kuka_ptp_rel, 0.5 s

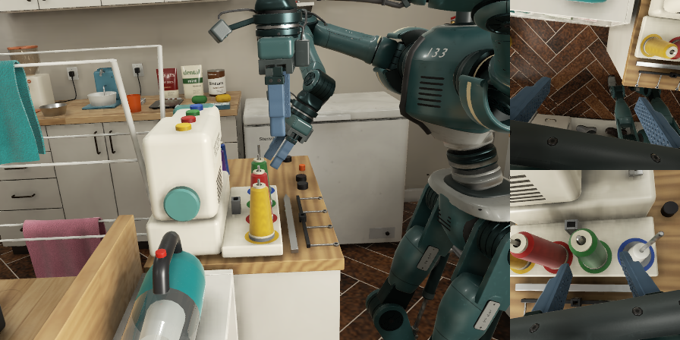R joints 112 25 -117 122 -119 68 103, 460 -62 142, 58 3 -82, 5 -100 0, 63. L joints 133 43 -121 78 -61 97 -167, 502 306 328, 0 0 -100, -26 -96 0, 110. Torso joints 440. Base. Camera 618 960 480, -10 -94 -33, -99 13 -5

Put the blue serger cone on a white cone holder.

R: PTP_REL {A1 6.30, A2 23.62, A3 -6.73, A4 6.44, A5 3.32, A6 -8.80, A7 -23.94}
L: PTP_REL {A1 -0.06, A2 0.03, A3 -0.02, A4 -0.12, A5 -0.01, A6 0.00, A7 -0.13}
